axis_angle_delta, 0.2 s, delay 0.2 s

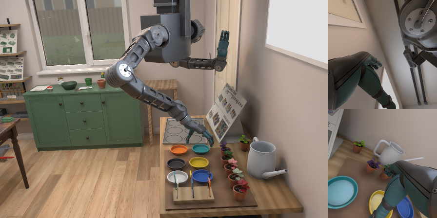R 332 -261 1020, 6 5 -100, 97 24 7, 96, tips 15 -18 119, 21 112 121, 4 113 122, -12 113 118. L 235 227 1481, 34 -84 42, -1 -45 -89, 96, tips 15 12 123, 21 -106 124, 4 -106 125, -13 -107 122. Base. Camera 893 -1374 1688, -54 77 -36, 83 56 -4

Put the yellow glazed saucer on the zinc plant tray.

right position: 1.7 -4.2 -0.6; rotation: -0.60 -0.68 0.42 2.3; thumb: 0.0 0.0 0.0; index: 0.0 0.0 0.0; middle: 0.0 0.0 0.0; ring: 0.0 0.0 0.0
left position: 0.0 0.0 0.0
base: 0.0 0.0 0.0
